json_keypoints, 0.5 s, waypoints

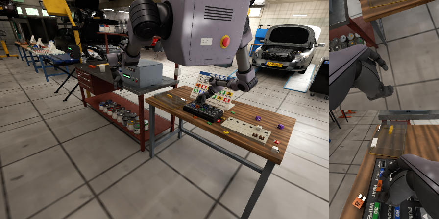R 367 -354 77, -26 52 -81, 96 18 -20, 12, tips 15 28 124, 22 66 126, 5 45 63, -12 43 56, -28 40 51. L 598 259 217, -46 34 -82, -51 65 56, 24, tips 15 -20 124, 23 -73 125, 5 -44 74, -11 -40 66, -27 -38 59. Base. Camera -567 431 631, 80 -40 -46, -43 -90 4
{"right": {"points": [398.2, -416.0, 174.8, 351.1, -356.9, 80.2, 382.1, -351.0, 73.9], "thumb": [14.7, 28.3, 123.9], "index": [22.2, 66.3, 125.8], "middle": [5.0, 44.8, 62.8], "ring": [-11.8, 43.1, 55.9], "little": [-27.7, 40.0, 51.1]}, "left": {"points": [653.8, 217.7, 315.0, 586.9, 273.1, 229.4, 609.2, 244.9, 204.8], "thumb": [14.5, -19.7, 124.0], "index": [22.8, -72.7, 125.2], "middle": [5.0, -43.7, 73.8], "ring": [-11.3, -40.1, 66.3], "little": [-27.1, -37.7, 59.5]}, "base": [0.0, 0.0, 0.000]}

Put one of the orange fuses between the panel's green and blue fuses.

{"right": {"points": [389.7, -419.1, 172.0, 355.7, -356.0, 75.2, 375.2, -352.4, 72.8], "thumb": [17.6, 42.6, 120.2], "index": [21.2, 52.0, 121.7], "middle": [5.0, 44.8, 62.7], "ring": [-11.6, 42.5, 56.0], "little": [-27.5, 40.1, 51.1]}, "left": {"points": [653.9, 217.8, 315.1, 587.0, 273.1, 229.4, 609.3, 244.9, 204.9], "thumb": [14.4, -19.5, 124.0], "index": [22.6, -72.8, 125.2], "middle": [5.0, -43.5, 74.5], "ring": [-11.3, -39.9, 66.8], "little": [-27.0, -37.7, 58.8]}}
